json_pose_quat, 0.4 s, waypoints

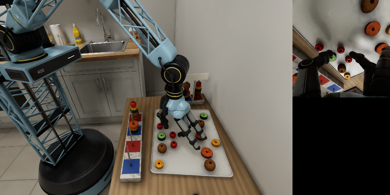R 833 -44 56, 0 0 -100, 93 -37 0, 50, tips 0 -37 176, 30 123 159, 0 36 178, -30 125 157. Camera 922 -511 546, -33 76 -56, 93 35 -7
{"arm": {"position": [0.833, -0.044, 0.056], "rotation": [0.002, -0.828, -0.560, 0.001], "gripper": 0.050, "thumb": [0.000, -0.037, 0.176], "index": [0.030, 0.123, 0.159], "middle": [0.000, 0.036, 0.178], "ring": [-0.030, 0.125, 0.157]}}

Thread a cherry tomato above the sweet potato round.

{"arm": {"position": [0.832, -0.043, 0.026], "gripper": 0.022, "thumb": [0.000, -0.022, 0.176], "index": [0.030, 0.125, 0.156], "middle": [0.000, 0.020, 0.178], "ring": [-0.030, 0.124, 0.157]}}
